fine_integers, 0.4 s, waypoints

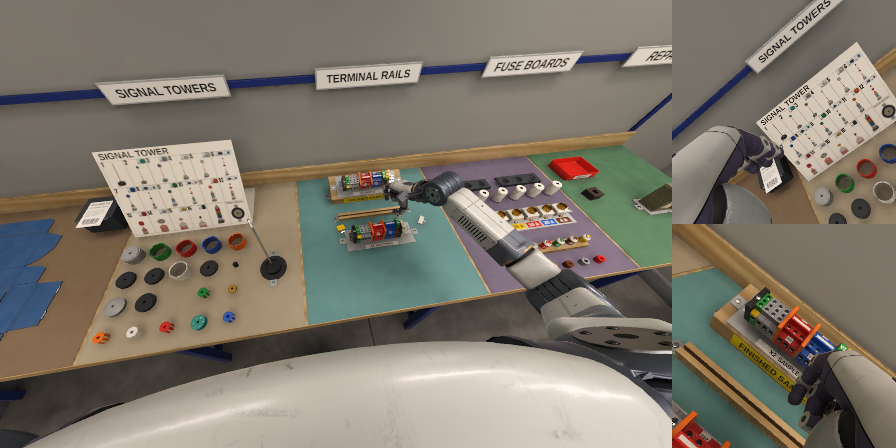R 582 -266 115, 4 16 -99, 97 22 8, 25, tips 16 19 107, 16 75 107, 6 43 74, -10 40 66, -21 39 59. L 378 506 522, 0 0 -100, -100 0 0, 96, tips 15 12 123, 21 -106 124, 4 -106 125, -13 -107 122, -28 -104 102. Base. Head -9 54. Camera 121 -11 702, 58 -9 -81, -15 -99 0
58231,-26622,11504,-19102,-24003,-2325,2515,1639,1877,10659,1648,7461,10738,637,4322,7436,-963,4011,6566,-2147,3943,5934,37754,50553,52247,-22200,22221,2,9600,1502,1197,12309,2112,-10565,12424,399,-10619,12530,-1256,-10691,12154,-2815,-10436,10223,0,0,0,-1488,9498

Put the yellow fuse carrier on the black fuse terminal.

58744,-20435,11447,-11911,-28969,-1062,1534,1704,2693,10524,1767,6519,10510,638,4325,7194,-962,4011,6349,-2151,3943,5717,37810,50577,52182,-22204,22224,0,9600,1502,1197,12309,2112,-10565,12424,398,-10619,12530,-1256,-10691,12154,-2815,-10436,10223,-2,1,1,-1464,9497
